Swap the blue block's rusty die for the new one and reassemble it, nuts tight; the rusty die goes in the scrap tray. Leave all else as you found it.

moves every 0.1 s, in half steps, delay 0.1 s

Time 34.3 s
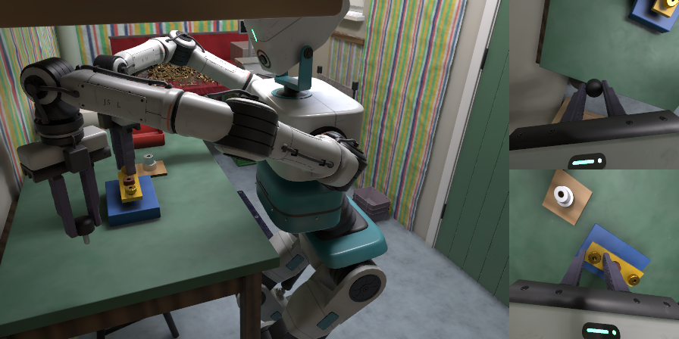C527 R418623485500600500552500414038e447556555 L425608399500600500566500575035e498556390

R500500500500616500500
R500500500500616500500e517474493
R502500500500618500500
R500500500500618500500
R500500500500618500500
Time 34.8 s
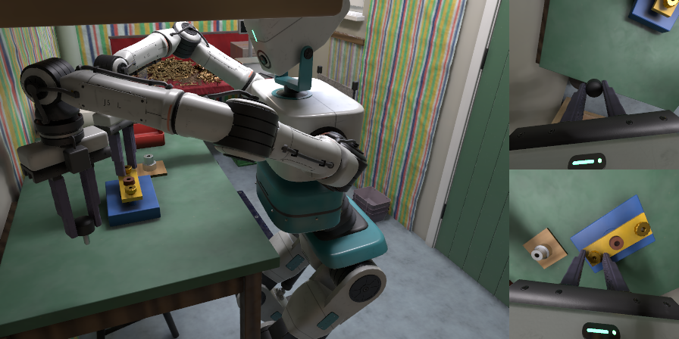C527 R418624485500600500446500416038e451549553 L425608399500600500566500575035e498556390

R500500500500618500500
R500500500500616500500e523472481
R500500500502608500500
R500500500500568500500
R500500500500524500500
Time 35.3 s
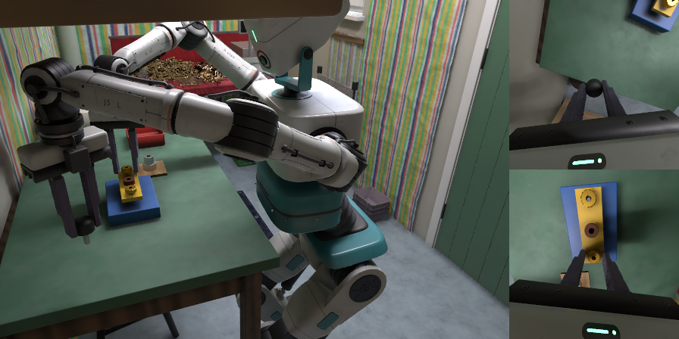C527 R418624485500600500400500497038e456543549 L425608399500600500566500575035e498556390

R500500502
hold
R502500500500498500477
R502500500500494500500
R500500500500480500500
R500500500500442500500
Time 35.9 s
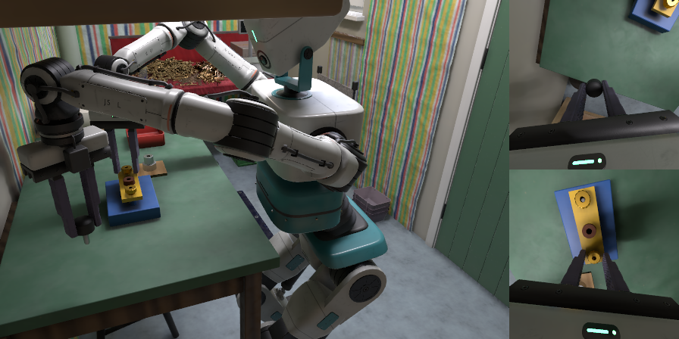C527 R418624485500600500400500494038e456544549 L425608399500600500566500575035e498556390

R500500500500404500500
R500498500500386500500
R500498500500382500500
R500498500500382500500
R500498502500382500500e484520510
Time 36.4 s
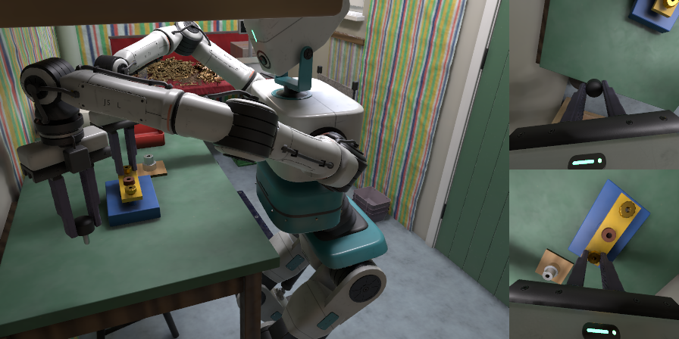C527 R418624485500600500446500416026e450551553 L425608399500600500566500575035e498556390

R500498502500384500500
R500498502500384500500
R500496502500382498500
R500496502500382500500
R500496502500382500500e491516503
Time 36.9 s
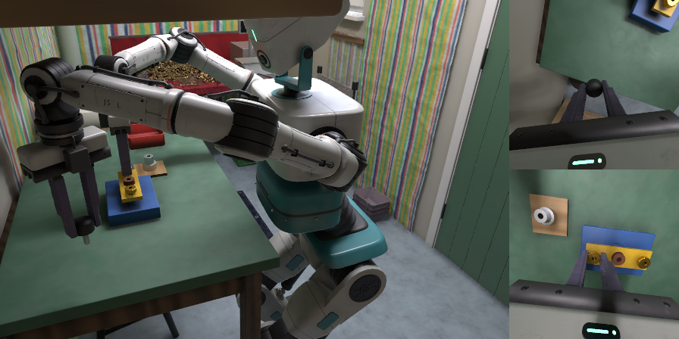C527 R418624485500600500562500421026e446557555 L425608399500600500566500575035e498556390

R500496502500382500500
R500496502500384500500
R500496502500384500500
R500494502500382500500
R500494502500382500500e494512501
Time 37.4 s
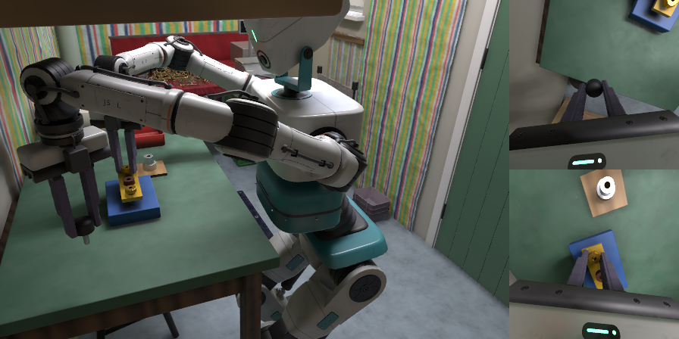C527 R418624485500600500599500510026e443563556 L425608399500600500566500575035e498556390

R500494502500382500500
R500494502500382500500
R500494502500384500500
R500494502500384500500
R500492502500382500500e498508500
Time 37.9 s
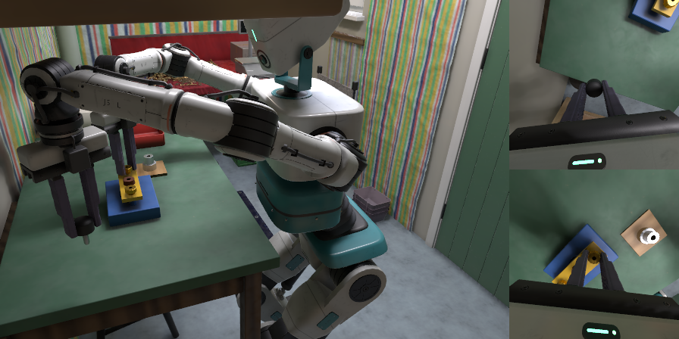C527 R418624485500600500535500594026e441568556 L425608399500600500566500575035e498556390

R500492502500382500500e498504498
R500492502500382502500e496508497
R500492502500390502500e496508497
R500492502500432500500
hold
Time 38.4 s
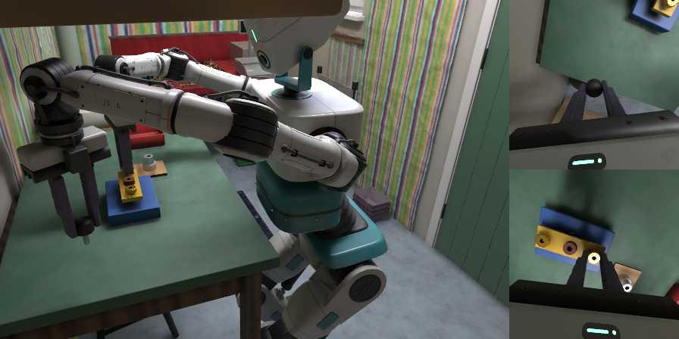C527 R418624485500600500436500577026e440570556 L425608399500600500566500575035e498556390

hold
R500492502500500500500
hold
hold
R500492502500508502512
